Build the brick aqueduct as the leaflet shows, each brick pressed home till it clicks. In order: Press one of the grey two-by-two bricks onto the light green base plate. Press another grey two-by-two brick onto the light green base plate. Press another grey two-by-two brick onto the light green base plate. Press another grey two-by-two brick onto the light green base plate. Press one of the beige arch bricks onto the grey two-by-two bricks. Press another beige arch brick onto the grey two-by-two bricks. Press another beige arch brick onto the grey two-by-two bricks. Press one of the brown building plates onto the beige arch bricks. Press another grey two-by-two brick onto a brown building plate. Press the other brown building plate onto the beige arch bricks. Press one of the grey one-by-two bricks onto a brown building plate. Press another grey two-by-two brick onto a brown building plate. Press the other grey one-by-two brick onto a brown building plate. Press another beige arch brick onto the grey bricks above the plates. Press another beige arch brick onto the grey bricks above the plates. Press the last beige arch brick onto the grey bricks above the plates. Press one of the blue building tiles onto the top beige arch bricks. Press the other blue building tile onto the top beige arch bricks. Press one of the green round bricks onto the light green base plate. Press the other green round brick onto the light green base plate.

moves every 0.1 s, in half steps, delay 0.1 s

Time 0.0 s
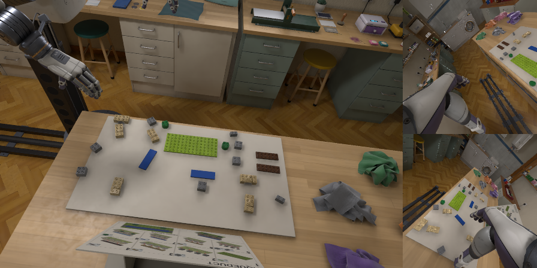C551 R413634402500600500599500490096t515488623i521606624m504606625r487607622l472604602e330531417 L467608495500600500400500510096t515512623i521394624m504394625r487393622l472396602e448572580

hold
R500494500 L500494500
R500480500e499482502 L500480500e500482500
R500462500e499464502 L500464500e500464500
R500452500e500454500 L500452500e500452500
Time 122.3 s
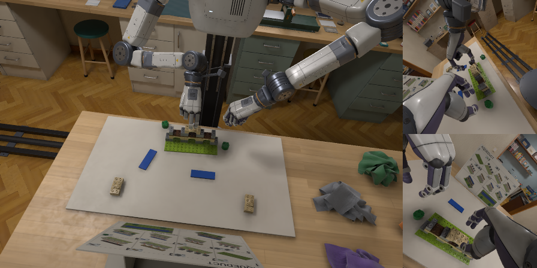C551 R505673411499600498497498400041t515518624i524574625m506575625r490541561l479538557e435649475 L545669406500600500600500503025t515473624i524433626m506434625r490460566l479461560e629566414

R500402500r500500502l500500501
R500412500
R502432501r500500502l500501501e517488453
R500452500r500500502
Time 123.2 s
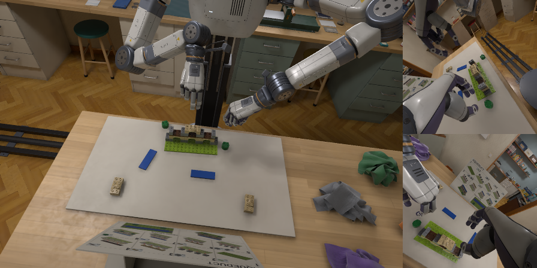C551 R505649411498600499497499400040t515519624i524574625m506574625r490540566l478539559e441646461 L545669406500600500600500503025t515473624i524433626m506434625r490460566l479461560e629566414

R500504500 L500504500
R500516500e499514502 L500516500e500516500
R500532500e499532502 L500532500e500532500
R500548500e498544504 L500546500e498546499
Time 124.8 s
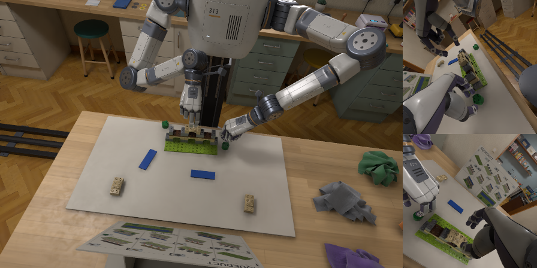C551 R506673411498600499497499400040t515519624i524574625m506574625r490540566l478539559e441670461 L545693406500600500600500503025t515473624i524433626m506434625r490460566l479461560e629590414

L500502500
hold
R496498500500496500500 L502502492t500509500i500491500m500491500
R481488502500488500500 L505502474500502500500t500516500i500485500m500484500
R461476504500476500500 L511500448500506500500
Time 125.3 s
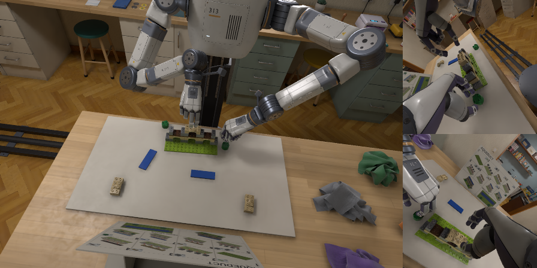C551 R505673411498600499498499400040t515519624i524574625m506574625r490540566l478539559e441670461 L545693406500600500600500503029t515475625i524431626m506432625r490460566l479461560e630590415

R440462506501462498500 L517500420500508500500
R424452507501452498500 L521500397500510500500e515558507
R415446507501446498500 L523500387500512500500
R411444508503444499500 L522498385500512500500
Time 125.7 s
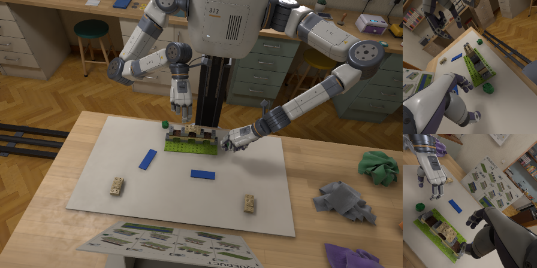C551 R495666412499600499521499402040t515519624i524574625m506574625r490540566l478539559e426663466 L549693391500600500600500498056t515489624i524418626m506418625r490460566l479461560e635602417

R410442509503444499500 L523498383498512499500
R414444509503446499500 L524498381497512501500e454534477
R419448509501448498500 L525500382498510499500e437530469
R429460507501454498500 L525502384498510499500e425530468
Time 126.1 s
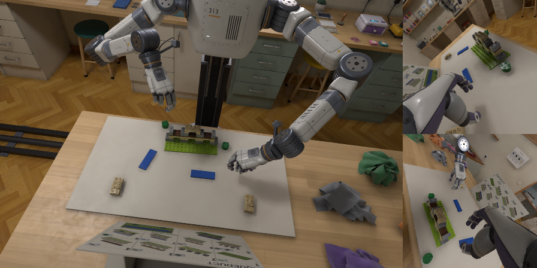C551 R475653414499600500560500420040t515519624i524574625m506574625r490540566l478539559e403642481 L554693365500600500599501488056t515489624i524418626m506418625r490460566l479461560e626613412

R454486505501470498500 L521504397498510499500e416532468
R474506504501482498500 L518504407498508499500e407530473
R490510502 L516512431498506499500
L512522455
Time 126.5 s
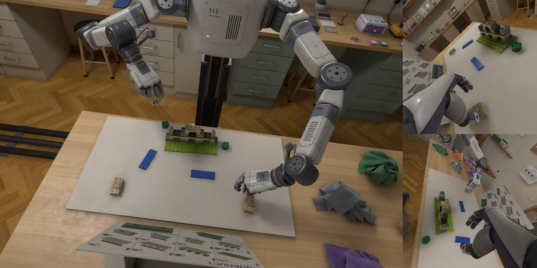C551 R466651415501600499575499434040t515519624i524574625m506574625r490540566l478539559e399638486 L558693345499600500598501482056t515489624i524418626m506418625r490460566l479461560e608619407

L507520479
L503510493
hold
hold
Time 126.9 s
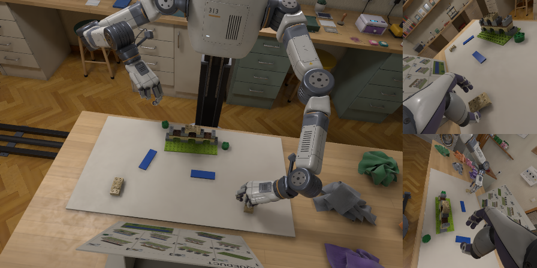C551 R466651415501600499575499434040t515519624i524574625m506574625r490540566l478539559e399638486 L559696341500600500598500481056t515489624i524418626m506418625r490460566l479461560e602622406

hold
hold
hold
Le499514502
hold
